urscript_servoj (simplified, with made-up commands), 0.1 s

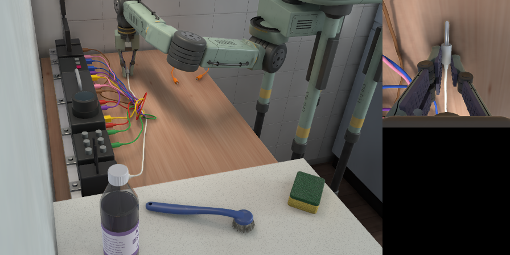R joints -26 103 84 105 -105 -93 19, 650 -227 21, 0 0 -100, -99 16 0, 12. Torso joints 577. Base. Camera 930 1130 714, -31 -77 -56, -94 33 7
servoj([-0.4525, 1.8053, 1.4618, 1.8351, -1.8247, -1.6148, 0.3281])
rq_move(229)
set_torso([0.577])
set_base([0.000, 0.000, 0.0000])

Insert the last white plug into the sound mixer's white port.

servoj([-0.4521, 1.8145, 1.4462, 1.8280, -1.8371, -1.6284, 0.3303])
rq_move(254)
set_base([0.000, 0.000, -0.0002])
